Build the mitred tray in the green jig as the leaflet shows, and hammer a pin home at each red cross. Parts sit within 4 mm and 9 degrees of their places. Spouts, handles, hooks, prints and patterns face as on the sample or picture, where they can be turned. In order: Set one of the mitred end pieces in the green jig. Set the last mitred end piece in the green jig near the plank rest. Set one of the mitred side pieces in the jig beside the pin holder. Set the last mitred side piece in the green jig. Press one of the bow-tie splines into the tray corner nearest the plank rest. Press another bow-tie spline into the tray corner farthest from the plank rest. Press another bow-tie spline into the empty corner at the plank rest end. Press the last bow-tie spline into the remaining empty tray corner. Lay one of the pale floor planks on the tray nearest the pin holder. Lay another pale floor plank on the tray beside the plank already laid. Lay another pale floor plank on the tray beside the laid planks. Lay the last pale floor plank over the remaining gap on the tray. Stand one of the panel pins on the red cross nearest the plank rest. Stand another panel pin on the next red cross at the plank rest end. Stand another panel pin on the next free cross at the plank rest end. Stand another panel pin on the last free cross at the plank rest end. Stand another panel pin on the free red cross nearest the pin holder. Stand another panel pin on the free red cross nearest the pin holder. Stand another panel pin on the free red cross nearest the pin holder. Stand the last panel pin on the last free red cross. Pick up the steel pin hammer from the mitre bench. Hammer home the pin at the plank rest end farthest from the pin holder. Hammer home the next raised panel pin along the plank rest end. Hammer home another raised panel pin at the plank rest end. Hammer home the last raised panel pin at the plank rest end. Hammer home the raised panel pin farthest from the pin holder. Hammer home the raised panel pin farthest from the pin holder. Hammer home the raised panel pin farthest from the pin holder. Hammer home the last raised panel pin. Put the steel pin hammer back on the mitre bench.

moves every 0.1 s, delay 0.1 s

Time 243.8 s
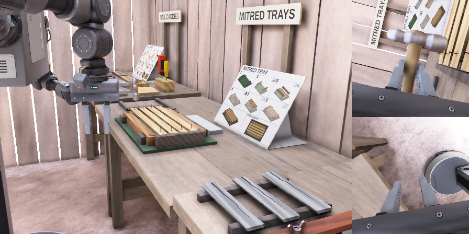C515 R452565453500600500401500488034e423483402 L449565646599487503513599498023e329564676

L494530498503501507500e495499499
L507424504491500477500e509503500
L503473503499500494500e504497503
L490573497509500522500e493498499
L494530498503500507500e495500498
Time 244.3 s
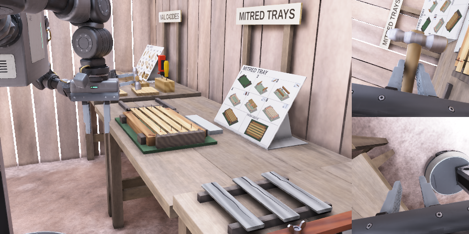C515 R452565453500600500401500488034e423483402 L450564647599487503513599498023e329563677

L507426504491500477500e509503499
L503474502498500493500e503498503
L490574497508500522500e493499499
L495530498503500507500e495500498
L507424505491500477500e508502500
